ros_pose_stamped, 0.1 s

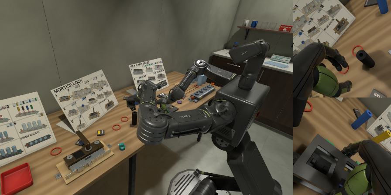R 431 96 67, 0 0 -100, 100 0 0, 87, tips 15 -3 125, 24 99 126, 6 99 125, -10 42 56, -22 42 51. L 457 300 165, 0 -1 -100, -100 1 0, 28, tips 15 -25 125, 24 -68 125, 7 -68 125, -10 -40 66, -22 -39 59. Base. Camera -111 830 703, 59 -64 -50, -71 -70 7
right_pose: {position: {x: 0.4311, y: 0.0956, z: 0.0665}, orientation: {x: 0.706, y: 0.708, z: -0.002, w: 0.000}}
right_gripper: {position: 0.0868}
right_thumb: {thumb_x: 0.0149, thumb_y: -0.0030, thumb_z: 0.1248}
right_index: {index_x: 0.0237, index_y: 0.0989, index_z: 0.1258}
right_middle: {middle_x: 0.0065, middle_y: 0.0987, middle_z: 0.1252}
right_ring: {ring_x: -0.0099, ring_y: 0.0421, ring_z: 0.0560}
right_little: {little_x: -0.0218, little_y: 0.0418, little_z: 0.0505}
left_pose: {position: {x: 0.4571, y: 0.3005, z: 0.1650}, orientation: {x: 0.705, y: -0.709, z: 0.001, w: 0.003}}
left_gripper: {position: 0.0278}
left_thumb: {thumb_x: 0.0153, thumb_y: -0.0251, thumb_z: 0.1246}
left_index: {index_x: 0.0239, index_y: -0.0678, index_z: 0.1254}
left_middle: {middle_x: 0.0068, middle_y: -0.0681, middle_z: 0.1247}
left_ring: {ring_x: -0.0101, ring_y: -0.0401, ring_z: 0.0659}
left_little: {little_x: -0.0216, little_y: -0.0390, little_z: 0.0595}
base: {forward: 0.0000, left: 0.0000, turn_left: 0.000}

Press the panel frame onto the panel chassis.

right_pose: {position: {x: 0.4315, y: 0.0938, z: 0.0664}, orientation: {x: 0.706, y: 0.708, z: -0.003, w: 0.001}}
right_gripper: {position: 0.0719}
right_thumb: {thumb_x: 0.0160, thumb_y: 0.0198, thumb_z: 0.1259}
right_index: {index_x: 0.0235, index_y: 0.0865, index_z: 0.1277}
right_middle: {middle_x: 0.0062, middle_y: 0.0873, middle_z: 0.1252}
right_ring: {ring_x: -0.0104, ring_y: 0.0415, ring_z: 0.0568}
right_little: {little_x: -0.0213, little_y: 0.0414, little_z: 0.0506}
left_pose: {position: {x: 0.4575, y: 0.2988, z: 0.1657}, orientation: {x: 0.705, y: -0.709, z: 0.000, w: 0.003}}
left_gripper: {position: 0.0275}
left_thumb: {thumb_x: 0.0154, thumb_y: -0.0253, thumb_z: 0.1241}
left_index: {index_x: 0.0239, index_y: -0.0671, index_z: 0.1254}
left_middle: {middle_x: 0.0068, middle_y: -0.0675, middle_z: 0.1246}
left_ring: {ring_x: -0.0101, ring_y: -0.0402, ring_z: 0.0656}
left_little: {little_x: -0.0212, little_y: -0.0395, little_z: 0.0591}
base: {forward: 0.0000, left: 0.0001, turn_left: 0.000}
